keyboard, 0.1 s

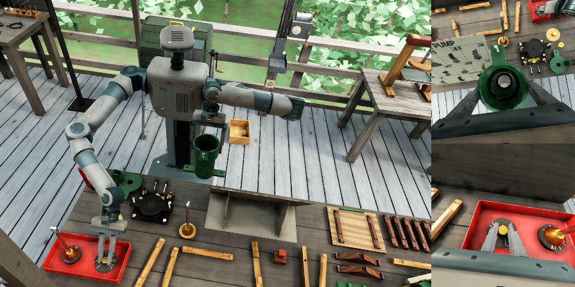R -352 1178 458, -9 74 -66, -99 0 14, 26. L 29 907 844, -4 97 -25, -99 0 14, 112. Base. Camera 1206, 6 72 69, 100 -8 0

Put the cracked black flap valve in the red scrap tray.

R> z29 L> x10
